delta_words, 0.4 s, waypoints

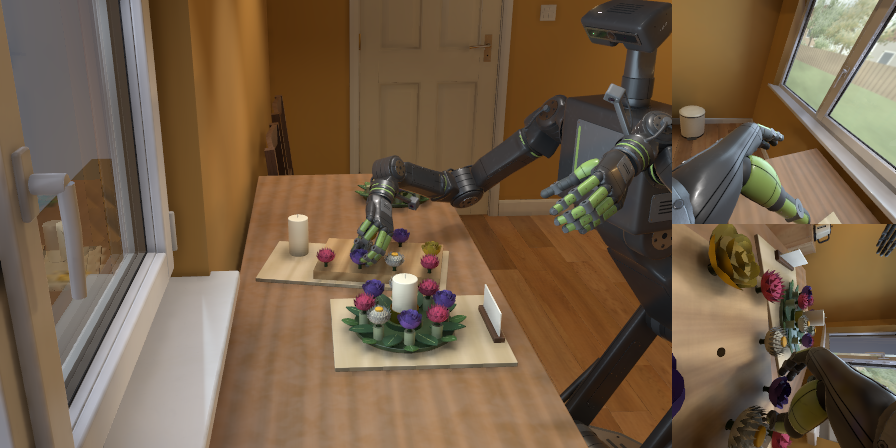R 51 678 1565, -61 76 -23, 35 -1 -94, 52, tips 15 14 124, 24 80 125, 6 81 125, -10 41 66, -21 39 59. L 344 397 1118, -84 53 7, 12 6 99, 96, tips 15 12 123, 21 -106 124, 4 -106 125, -13 -107 122, -28 -104 102. Base. Camera 1585, 0 36 93, 100 1 0

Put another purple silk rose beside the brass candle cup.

R right 0 close 5t500504500i500497500m500497500r500500500l501500499 L right 0 tipaway 0 B500500500
